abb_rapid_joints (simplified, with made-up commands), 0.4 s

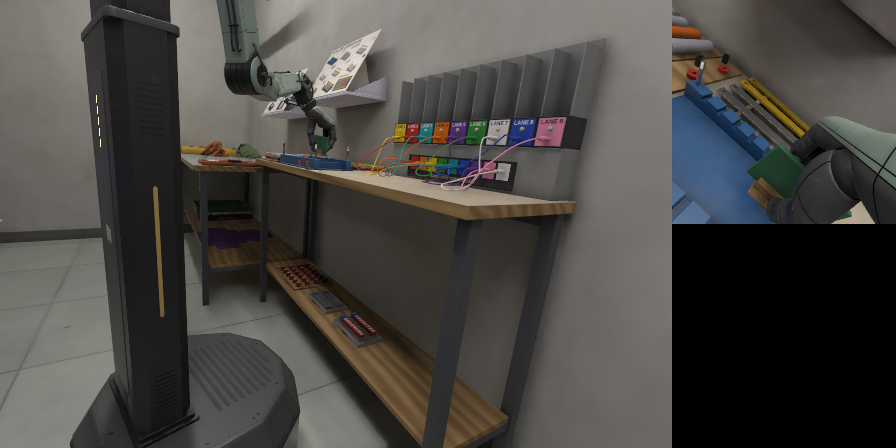R joints -29 10 94 -22 -74 37, 600 218 931, 1 0 -100, 99 -14 1, 19, tips 20 36 148, 27 75 150, 5 74 149, -16 71 145. Torso joints 792. Base. Camera -312 -827 934, 69 69 -23, 72 -69 7
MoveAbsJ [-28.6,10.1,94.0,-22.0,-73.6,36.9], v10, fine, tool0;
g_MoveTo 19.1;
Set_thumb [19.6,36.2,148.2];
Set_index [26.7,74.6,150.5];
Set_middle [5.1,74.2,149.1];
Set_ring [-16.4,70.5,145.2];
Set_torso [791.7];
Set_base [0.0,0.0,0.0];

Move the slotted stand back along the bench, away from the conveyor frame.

MoveAbsJ [-28.6,11.2,99.0,-21.4,-79.5,34.6], v100, fine, tool0;
g_MoveTo 3.3;
Set_thumb [20.6,50.0,144.3];
Set_index [26.5,63.9,147.2];
Set_middle [5.2,72.0,148.3];
Set_ring [-16.2,68.9,144.7];
